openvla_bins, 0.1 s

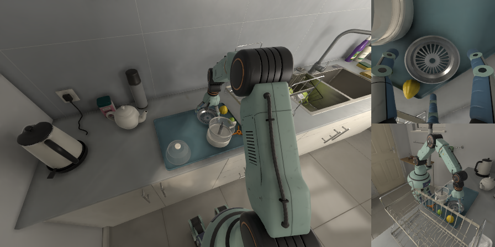R 142 -73 846, -1 60 80, -59 -65 48, 142, tips 0 -82 146, 71 41 147, -71 41 147. Base. Camera 675, 0 -63 -77

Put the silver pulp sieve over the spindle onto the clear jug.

128 132 133 128 128 128 255 128 128 128 128 128 128 128 128 128 128 128 128
